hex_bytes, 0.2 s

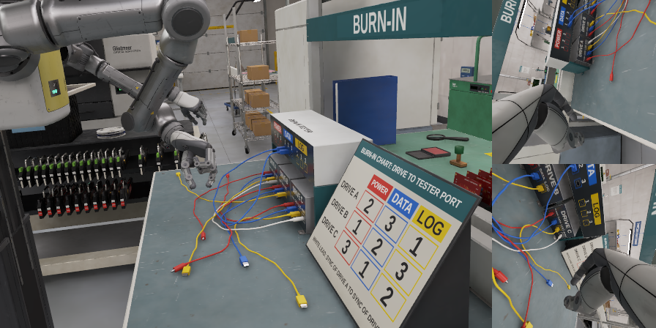R -143 346 1050, 5 75 -66, 100 -2 5, 12, tips 15 30 134, 17 71 135, 7 47 80, -11 44 72. L -220 316 1780, 27 82 50, -88 0 47, 15, tips 15 -29 134, 17 -72 135, 7 -47 80, -11 -43 71. Base. Camera 523, -2 28 96, 100 7 0

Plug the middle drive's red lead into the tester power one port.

7437819459197F4965E19800800800800800800800800800800800800800800800800800800DAF800800800800800800800800800800800800800800800
